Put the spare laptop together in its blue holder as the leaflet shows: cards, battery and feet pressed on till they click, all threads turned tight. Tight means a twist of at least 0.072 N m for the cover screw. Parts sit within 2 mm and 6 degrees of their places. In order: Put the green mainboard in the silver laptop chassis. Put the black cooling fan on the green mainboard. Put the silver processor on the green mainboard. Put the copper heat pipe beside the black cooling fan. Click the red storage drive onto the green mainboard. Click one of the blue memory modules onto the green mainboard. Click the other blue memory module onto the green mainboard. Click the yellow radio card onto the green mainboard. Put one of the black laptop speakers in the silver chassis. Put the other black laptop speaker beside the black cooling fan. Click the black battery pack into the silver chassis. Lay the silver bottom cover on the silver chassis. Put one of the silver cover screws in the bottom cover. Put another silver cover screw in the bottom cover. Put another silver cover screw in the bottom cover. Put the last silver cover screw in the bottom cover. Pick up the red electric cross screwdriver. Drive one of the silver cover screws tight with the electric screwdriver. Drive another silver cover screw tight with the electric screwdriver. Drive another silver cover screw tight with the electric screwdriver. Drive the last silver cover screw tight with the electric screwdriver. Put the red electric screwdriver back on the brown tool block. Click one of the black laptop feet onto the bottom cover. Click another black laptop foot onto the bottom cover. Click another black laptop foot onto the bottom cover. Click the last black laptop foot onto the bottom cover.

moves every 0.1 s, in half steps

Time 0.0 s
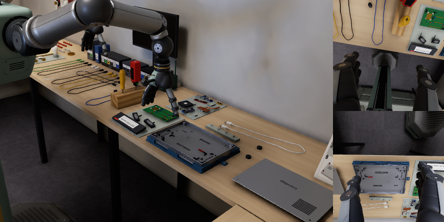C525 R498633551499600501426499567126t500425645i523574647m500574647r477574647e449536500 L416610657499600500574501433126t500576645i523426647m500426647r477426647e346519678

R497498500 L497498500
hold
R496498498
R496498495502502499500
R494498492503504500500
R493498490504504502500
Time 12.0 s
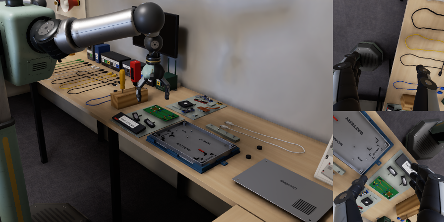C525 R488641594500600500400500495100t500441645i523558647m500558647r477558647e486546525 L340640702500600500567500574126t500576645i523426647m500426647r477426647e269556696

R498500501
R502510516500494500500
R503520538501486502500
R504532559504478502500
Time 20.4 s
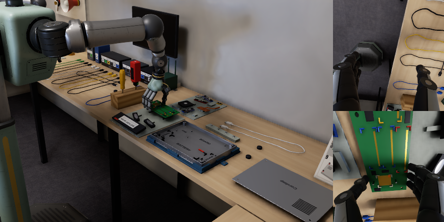C525 R489675649492599507426499433087t500446645i523550646m500550646r477550646e486565580 L340640702500600500567500574126t500576645i523426647m500426647r477426647e269557696

R499498498
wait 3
R500484497
R502470493
R517462470500498500500
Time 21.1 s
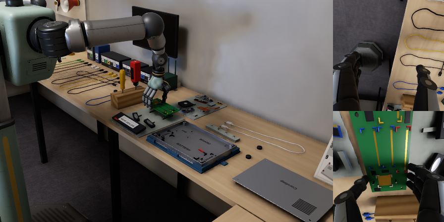C525 R490671649492599507426499433087t500446645i523550646m500550646r477550646e486563579 L340640702500600500567500574126t500576645i523426647m500426647r477426647e269557696

R533462443e514470452
R544468425498496501500e517480440
R549480416498496501500e519500431
R553490413498496501500
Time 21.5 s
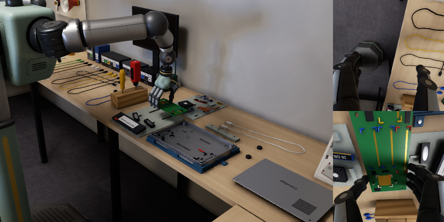C525 R499665632491599506427498431087t500446645i523550646m500550646r477550646e490559565 L340640702500600500567500574126t500576645i523426647m500426647r477426647e269556696

R553496413500496500500
R551496415500496500500e510514433
R548498414497496500500
R550498413497496500500
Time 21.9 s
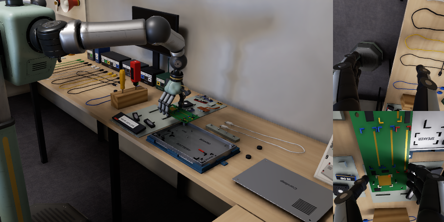C525 R511665614491599505430497429087t500446645i523550646m500550646r477550646e492561549 L340640702500600500567500574126t500576645i523426647m500426647r477426647e269556696

R551498415
R551498415500498500500e499512446
R551498415500496500500e497514450
R551500415497496500500
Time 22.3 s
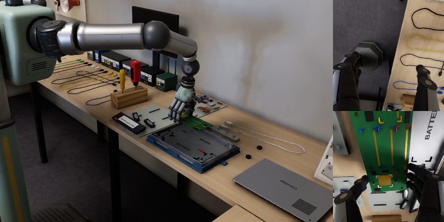C525 R523665596491599505432497427087t500446645i523550646m500550646r477550646e492563536 L340640702500600500567500574126t500576645i523426647m500426647r477426647e269556696

R551502417497496500500
R549510416
R546518421500496500500
R537518435
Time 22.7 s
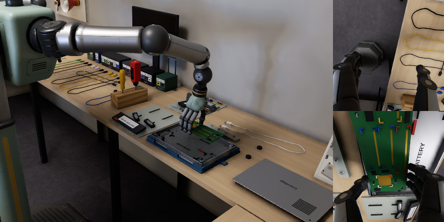C525 R534668578490599504434497425087t500446645i523550646m500550646r477550646e491565530 L340640702500600500567500574126t500576645i523426647m500426647r477426647e269556696

R525514454e500516493
R512506476e499516498
Re500504503
hold
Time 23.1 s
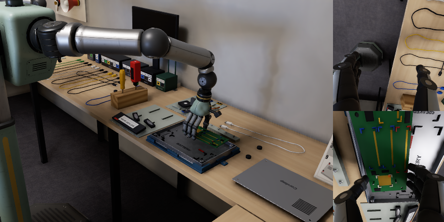C525 R536670574490599504434497425087t500446645i523550646m500550646r477550646e490567528 L340640702499600500567500574126t500576645i523426647m500426647r477426647e269556696

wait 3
R499498498
hold
R497496500
R497496502
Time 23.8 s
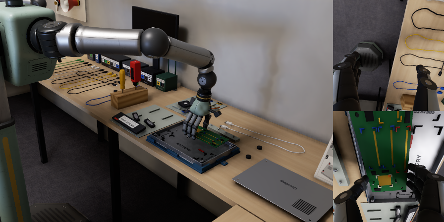C525 R536670574491599504434497425087t500446645i523550646m500550646r477550646e490567528 L340640702500600500567500574126t500576645i523426647m500426647r477426647e269557696

hold
R497498500
hold
hold
R502510499502498499500
